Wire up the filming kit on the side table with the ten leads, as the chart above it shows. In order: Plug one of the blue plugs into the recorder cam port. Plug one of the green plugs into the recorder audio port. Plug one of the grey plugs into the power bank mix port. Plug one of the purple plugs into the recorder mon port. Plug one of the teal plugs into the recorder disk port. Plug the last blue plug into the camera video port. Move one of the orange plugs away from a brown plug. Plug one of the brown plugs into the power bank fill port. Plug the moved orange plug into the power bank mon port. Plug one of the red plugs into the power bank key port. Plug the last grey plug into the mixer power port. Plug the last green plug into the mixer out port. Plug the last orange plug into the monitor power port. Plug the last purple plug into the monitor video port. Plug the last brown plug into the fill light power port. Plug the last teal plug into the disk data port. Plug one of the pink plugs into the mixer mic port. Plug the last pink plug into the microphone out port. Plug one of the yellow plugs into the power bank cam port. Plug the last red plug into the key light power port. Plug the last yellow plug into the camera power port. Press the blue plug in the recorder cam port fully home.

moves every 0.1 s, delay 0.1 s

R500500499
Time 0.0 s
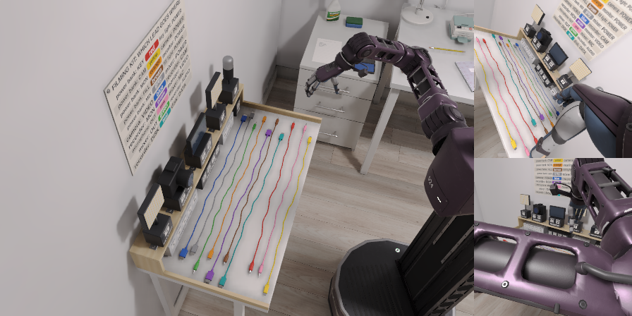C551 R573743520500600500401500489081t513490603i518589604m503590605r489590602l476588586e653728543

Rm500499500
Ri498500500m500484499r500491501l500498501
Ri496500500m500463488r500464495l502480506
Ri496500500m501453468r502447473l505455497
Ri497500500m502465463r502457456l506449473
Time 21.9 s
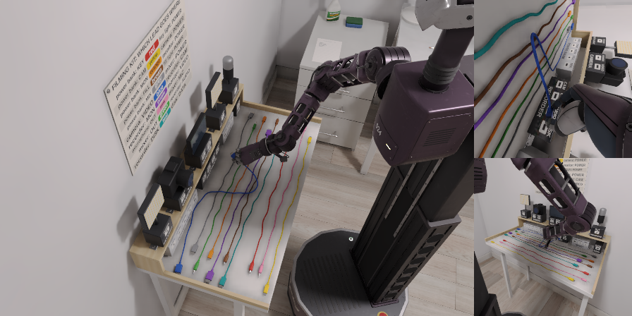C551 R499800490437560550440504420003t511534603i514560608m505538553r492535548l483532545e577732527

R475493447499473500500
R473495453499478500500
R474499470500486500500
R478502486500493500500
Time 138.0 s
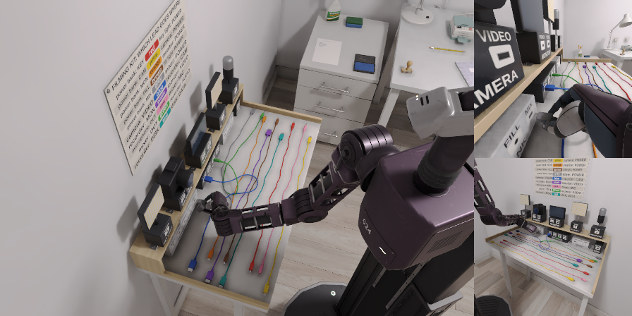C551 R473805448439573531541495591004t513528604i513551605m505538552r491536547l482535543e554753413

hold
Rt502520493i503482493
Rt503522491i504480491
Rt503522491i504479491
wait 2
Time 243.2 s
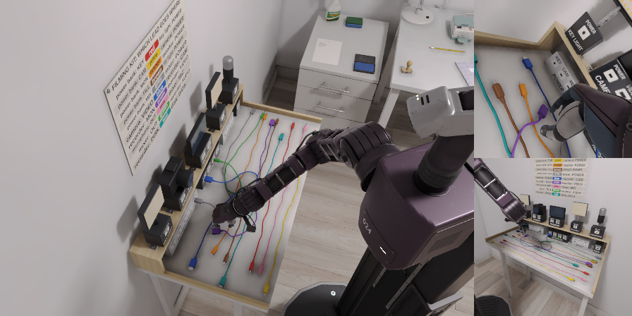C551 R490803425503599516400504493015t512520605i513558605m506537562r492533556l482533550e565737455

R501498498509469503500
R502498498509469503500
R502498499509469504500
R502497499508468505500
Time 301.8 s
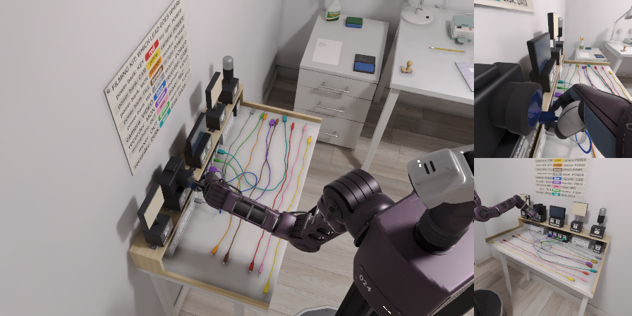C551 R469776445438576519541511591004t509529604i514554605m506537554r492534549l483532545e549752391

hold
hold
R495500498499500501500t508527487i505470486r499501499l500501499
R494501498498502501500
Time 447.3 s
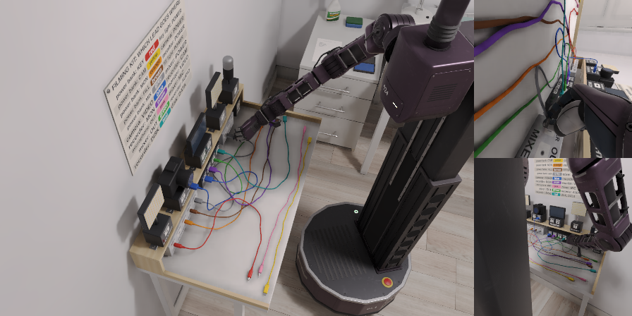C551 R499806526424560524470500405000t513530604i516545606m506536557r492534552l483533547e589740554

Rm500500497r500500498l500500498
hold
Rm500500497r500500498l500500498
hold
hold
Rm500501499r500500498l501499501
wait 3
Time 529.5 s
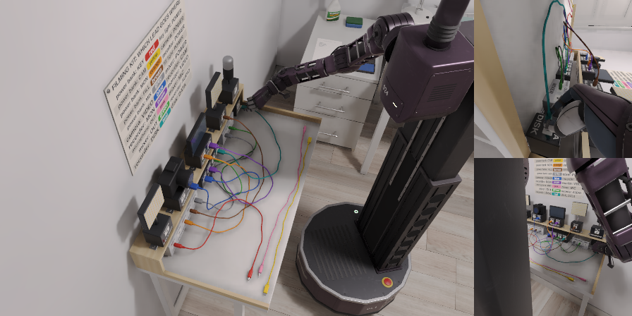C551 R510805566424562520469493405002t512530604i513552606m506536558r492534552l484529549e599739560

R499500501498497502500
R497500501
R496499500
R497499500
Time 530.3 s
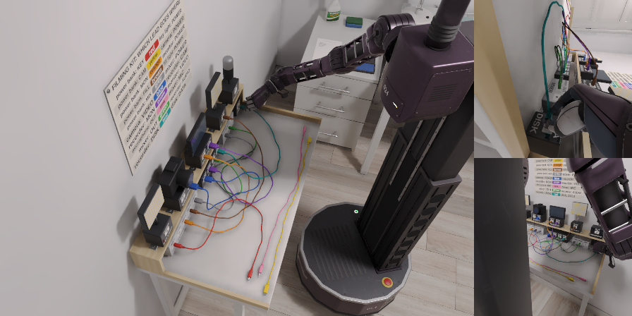C551 R509805566422561517472491405002t512530604i513552606m506536558r492534552l484529549e595739558

hold
hold
Rt502512496i503483494m500500503r500500502l499503501
Rt503525489i505471486m500500501r500501500l499503500
R498499500499500500500t505535480i507462476m500500498r500501498l500502499
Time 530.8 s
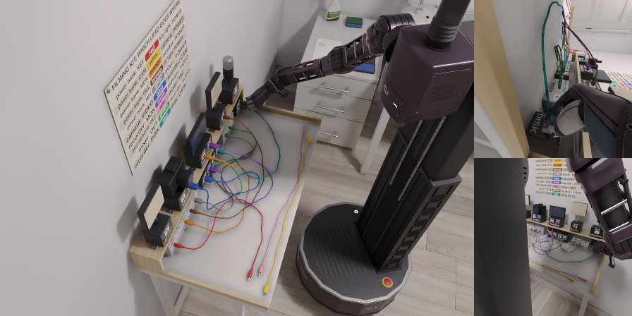C551 R509805566422561517472491405002t513529604i514552606m506536560r492534553l483531549e595739558

R497499500i507463477l501500498
R496499500499499501500r500500498l501500498
R495499501499499501500m500500497r500500498l500500498
R495499501r500500498l500500498
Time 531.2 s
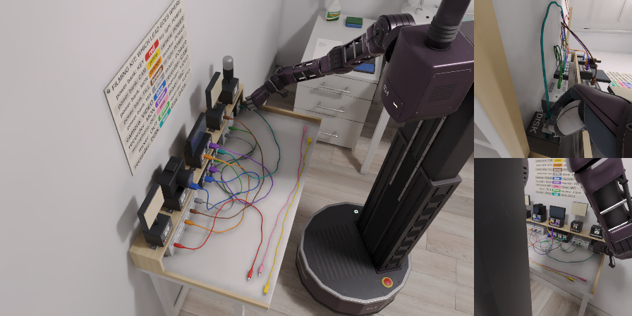C551 R508805566422561515473489404001t512530604i513552606m506536557r492534551l483532547e593739558

R494499501499500500500
R493499502m500501498r500501498l500501498
R493499502499500501500
hold
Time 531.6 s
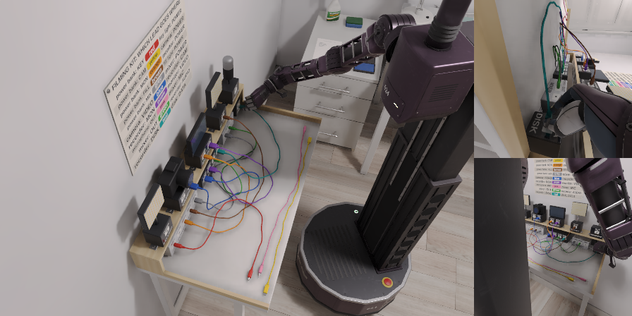C551 R508805567422561514473488404001t513531604i513552606m506537554r492535549l482533545e590738557

R493498501
Ri508462477m500500499r500501499l500501499
hold
R494499501
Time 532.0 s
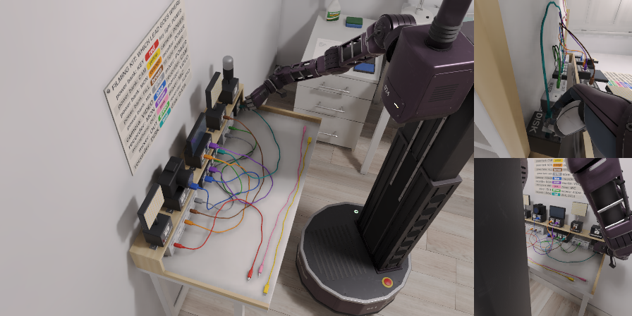C551 R508805567422561513474487404001t513531604i513552606m506537553r492536548l482533544e589738557

hold
hold
R493498501501501500500
R492498501503501500500
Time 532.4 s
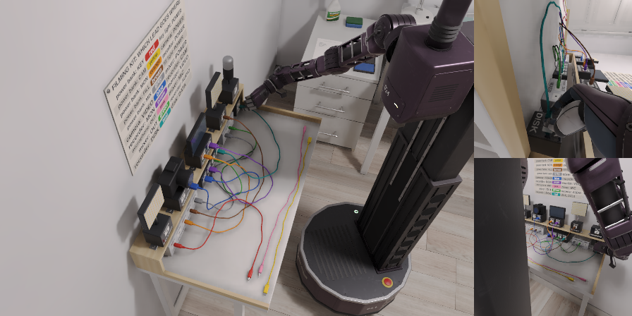C551 R508805567422561513474487404001t513531604i513552606m506537553r492536547l482534543e589738557

R492498501503500499500
R492498501503500499500
hold
hold
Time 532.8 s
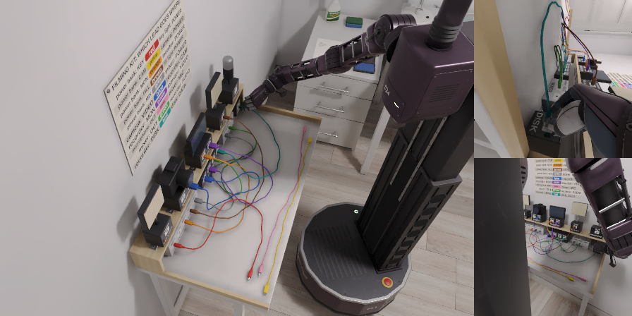C551 R507805567423561515474491404001t514531604i513553606m506537553r492536547l482534543e591738558

Rt503533482l500501499
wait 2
R492499502501501501500t503533481i508461476
R491499502
R491499502502501500500
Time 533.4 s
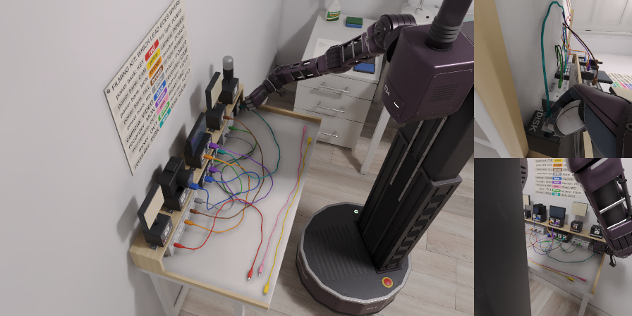C551 R507805567422561516474492404001t514531604i513553606m506537553r492536547l482535543e590738558

R491499502t504534480
hold
R492498502
hold
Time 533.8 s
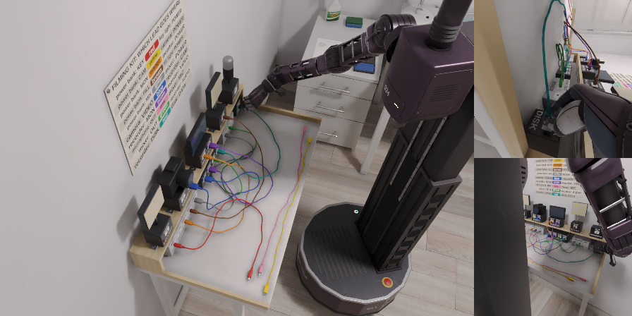C551 R506805567423561517474493404000t515533603i513554606m506537553r492536547l482535543e590738558

hold
Rt502532481i508459475
hold
hold
R494499501500500501500
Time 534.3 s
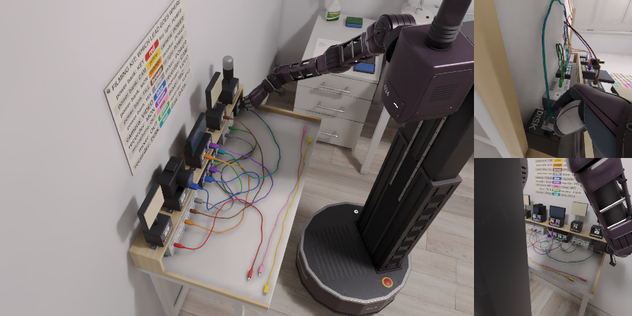C551 R506805567423561517474493404000t515533603i513554606m506537553r492536547l482535543e590738558

R494498502500499501500
R494498502500498500500
R494499503500498500500
R494499502
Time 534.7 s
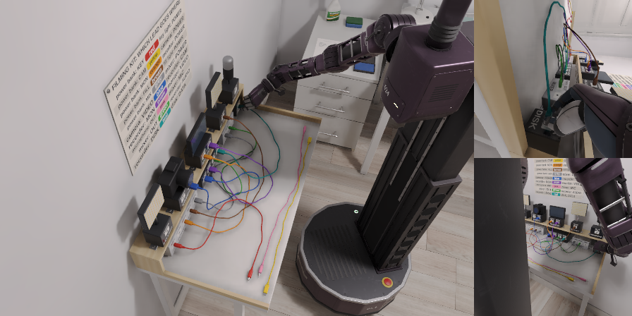C551 R506805568422561514477493403000t515533603i513554606m506537553r492536547l482535543e587737558

hold
hold
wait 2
R496499500t500517492i503476491
R498500500t500501500i500499500
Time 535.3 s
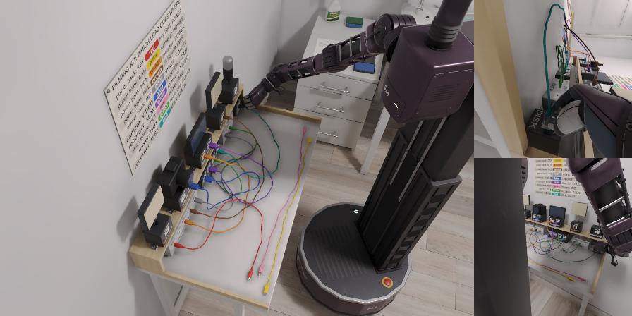C551 R506805568422561514477493403001t515533603i515554607m506537553r492536547l482535543e587737558

R500501499500500500500t500498500i499502500
R502502498t499496500i496504499
R504498497t499492500i498504499m500499502r500500501l500500501
R506493497t498491501i498503499m500500505r500500503l500498504
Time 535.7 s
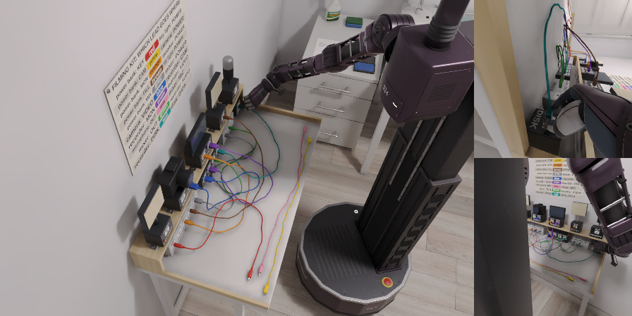C551 R506805567422561514477493403007t514528603i514559606m506537553r492536547l482535543e589737558

R511484496t499494501i499499499m500500505r500498505l500499503
R517477494500501500500m500500505r500499503l501498503
R525476488500508500500t499499500i500497500m499500505r500498504l501500504
R531478484501517499500r500499504
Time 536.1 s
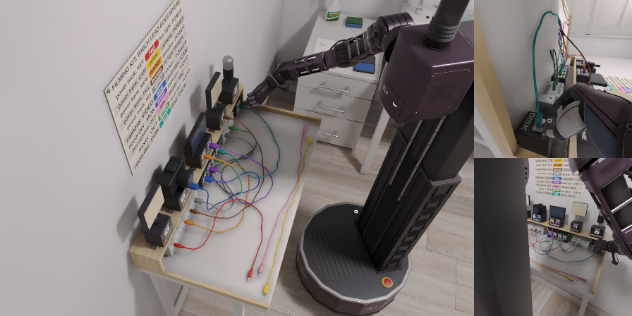C551 R512799566423562516475493403013t513522604i513558605m506537559r492535551l482533546e600736564

R535483479501524499500m500500502r500499503
R537492474500529499500m500500501l500500501
R536500473499533499500m500500501
R535504475500535499500
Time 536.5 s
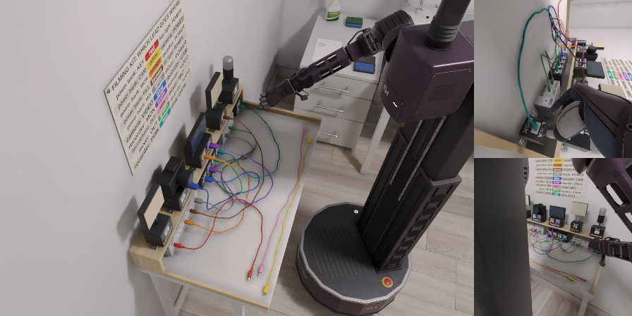C551 R529794557437564545438494422012t513522604i513557606m505537562r492534555l482533550e622729572

R533505478500535498500
R533505479500535497500
R533505479500535497500
R532505480500535497500e519531449
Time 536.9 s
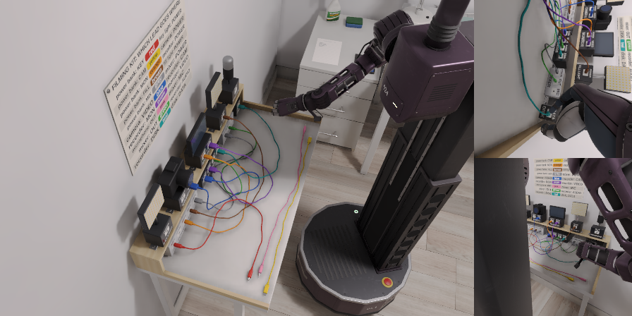C551 R544796550468566568408497461012t513522604i513557606m505537562r492534555l482533550e631739560

R533505479499535498500e516527445
R535505478499535498500e518524436
R537507478499532498500e519519431
R536510478499527498500
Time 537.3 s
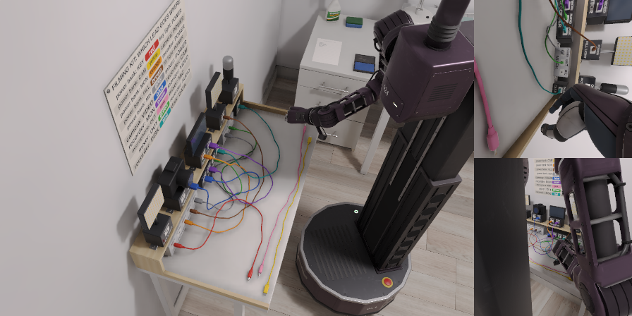C551 R559799541505568573400499508012t513522604i513557606m505537562r492534555l482533550e639748535

R528511484500519499500
R515512492
R505510497500503500500
hold
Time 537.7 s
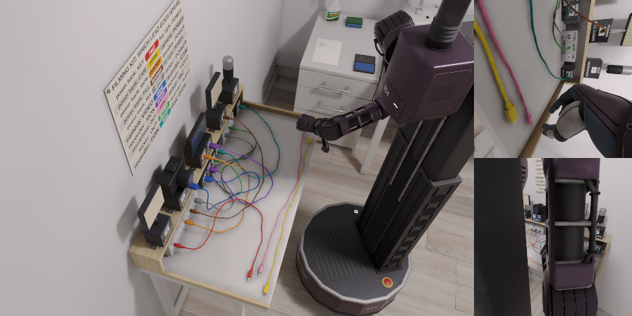C551 R568803537518568571403500525012t513522604i513557606m505537562r492534555l482533550e641750525

R499501499
hold
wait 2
R499500500
R499500500500499500500 B501502497
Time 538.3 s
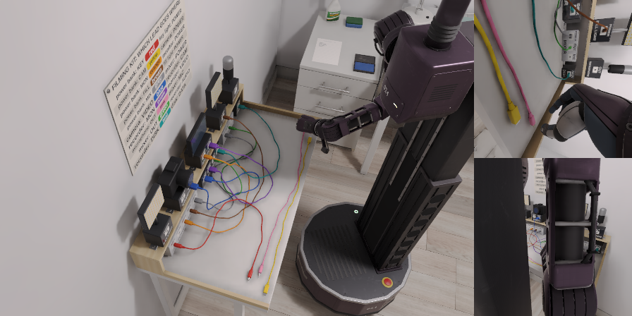C551 R567804537518568571403500525012t513522604i513557606m505537562r492534555l482533550e641750525

R498500501 B502505493
R497499501500498500500 B504507490
R496499501501497500500 B505508487
R496500503501496500500 B505510485
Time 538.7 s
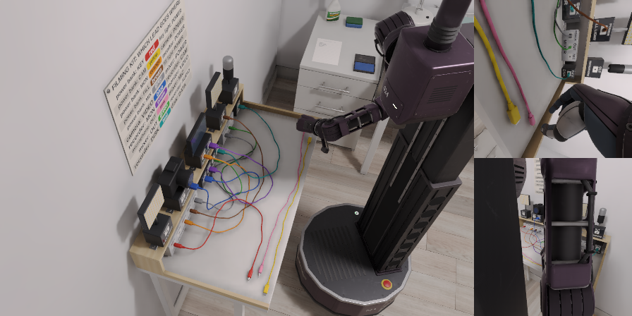C551 R567803537518568571403500525012t513522604i513557606m505537562r492534555l482533550e642750523

R496501504500496500500 B506512483
R496500503500496500500 B507513482
R496499503500496500500 B507513480
R495500504500496500500 B507513480
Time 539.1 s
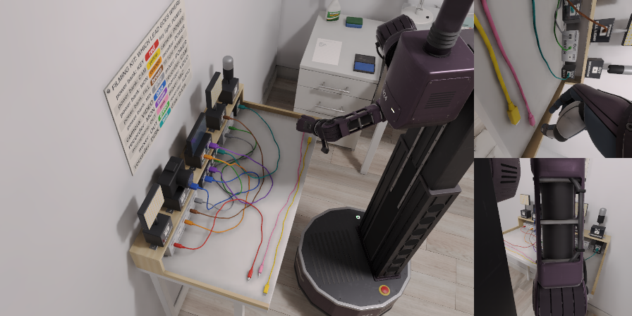C551 R567803537518568571403500525012t513522604i513557606m505537562r492534555l482533550e643749520

R495500504500496500500 B507513481
R496500505500496500500 B506512482
R496500503500496500500 B505511484
R497500503500497500500 B505510486
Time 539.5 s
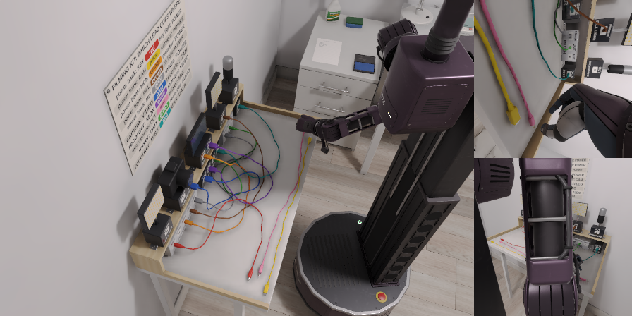C551 R567804537518568571403500524012t513522604i513557606m505537562r492534555l482533550e643749517

R498500502500497500500 B505508488
R498500501 B503506491
R498500501 B502504494
hold
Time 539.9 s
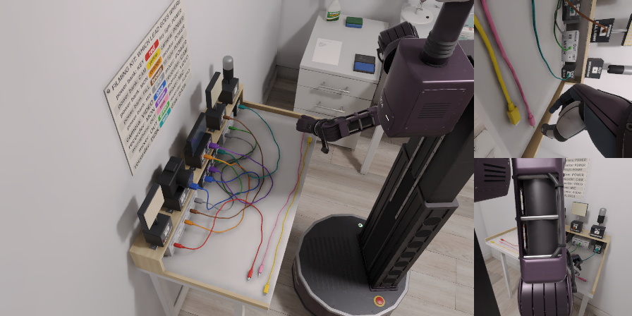C551 R567804537518568571403500524012t513522604i513557606m505537562r492534555l482533550e644748516

hold
hold
Rt500502500i500496499
Rt501509498i501489497m500500499r500500499l500500499
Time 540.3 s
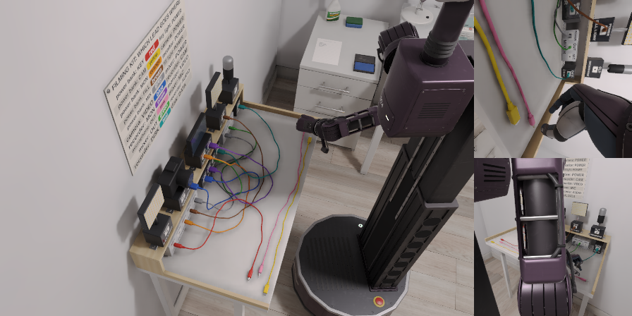C551 R567804537518569571403500525012t513522604i513557606m505537562r492534555l482533550e643748515

Rt500503500i500496499m500500501r500500501l500500501
Rt501510497i501490497m500500499r500500499l500500499
Rt500501500i500501500m500500501r500500501l500500501
Rt499497501i499505501
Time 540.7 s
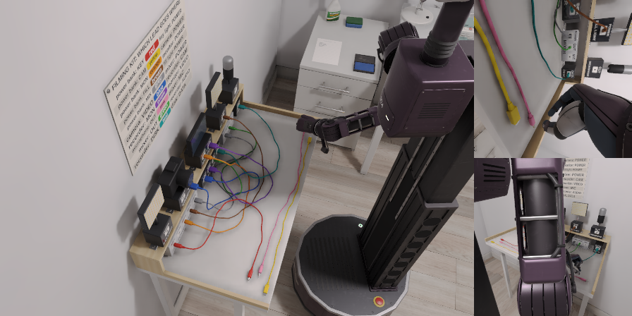C551 R567804537518568571403500525000t513530603i514546603m505537562r492534555l482533549e643748515

Rt499494502
hold
Ri500502501
R500500500
R501504504
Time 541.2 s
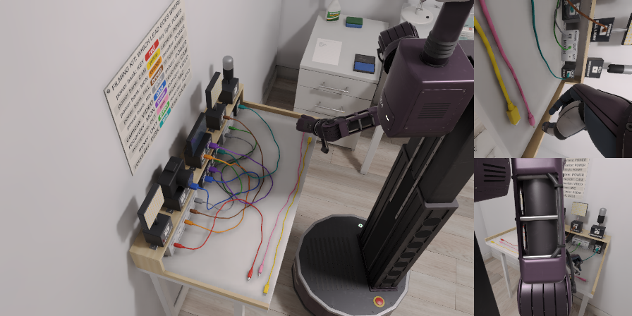C551 R567804537518568571403500525008t512525604i513554605m505537563r492534556l482533550e644748515

R502509509500500499500
R502514511500499498500
R501517509
R501516505
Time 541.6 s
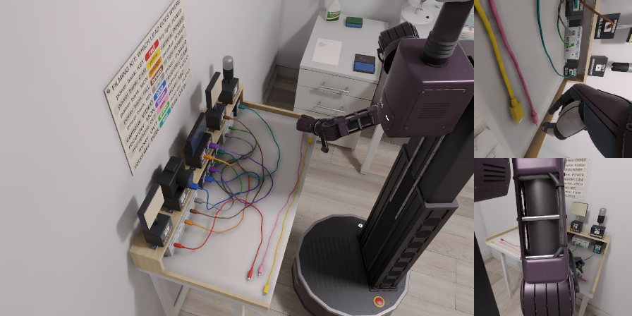C551 R568808541518568571403501524008t512525604i513554605m505537563r492534556l482533550e642748517

R500511501
R499508499
R499507499
R500505499500500499500
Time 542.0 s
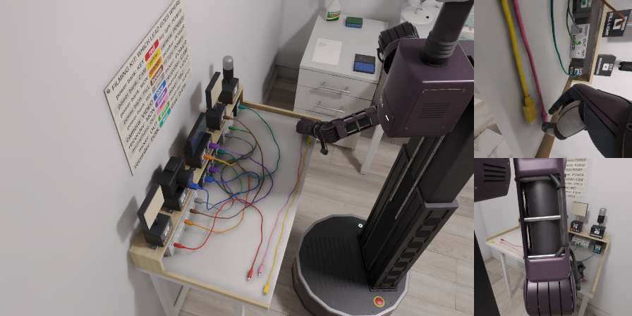C551 R568812542518568571403501524008t512525604i513554605m505537563r492534556l482533550e641749517

hold
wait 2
R499500500
R499501500
hold
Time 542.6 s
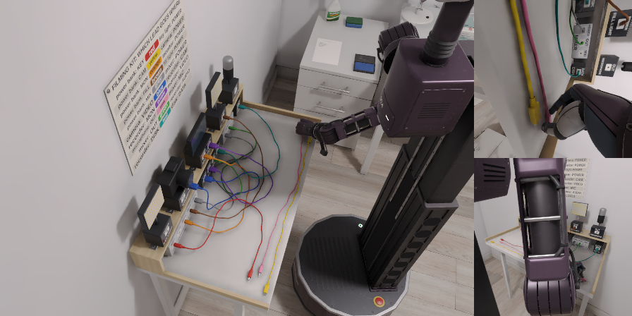C551 R568814542519568571403502524008t512525604i513554605m505537563r492534556l482533550e641749517

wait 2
R500500499500500501500t500506500i500495500
hold
Ri500494500
Rt500505500i501494500
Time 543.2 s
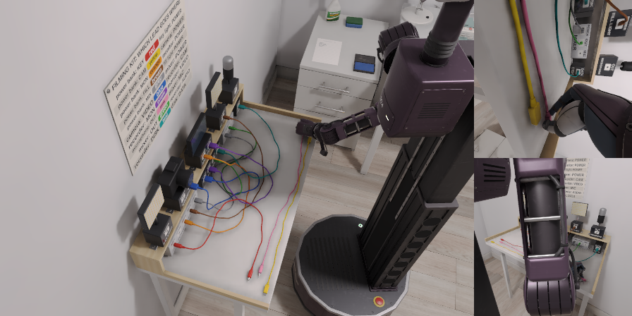C551 R568814542518568571403501524002t512529605i513551606m505537563r492534556l482533550e641749517

Rt501505498i501494498m500500499
Rt501513495i502487494m500500497r500500498l500500498
Rt502518492i503482491l501500498
Rt501511496i502489496m500500497r500500497
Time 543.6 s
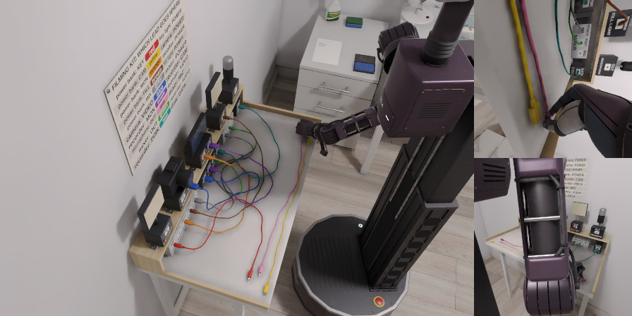C551 R568814542518568571403501524000t512530604i513549605m505537561r492534554l482533549e641749517

Rt501508497i501491497m500500497l501500498
Rr500500498
Rm500500497r500500498l500500498
Rr500500498l500500498
hold
Rm500500498r500500498l500500498
hold
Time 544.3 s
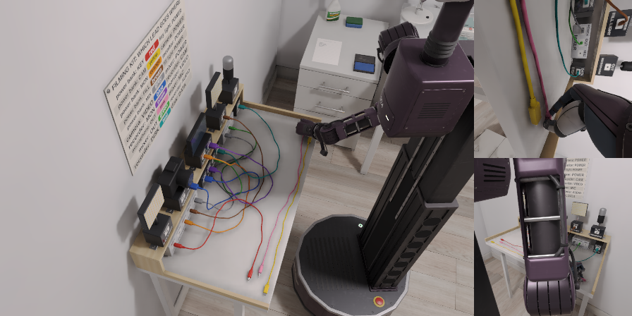C551 R568814542518568571403501524001t512530604i513549605m505537555r492533549l482533544e641749517

hold
Rt502514495i502487495m500501498r499501499l500501499
Rt503519493i504482492
hold
Ri504481492r500501499l500501499
hold
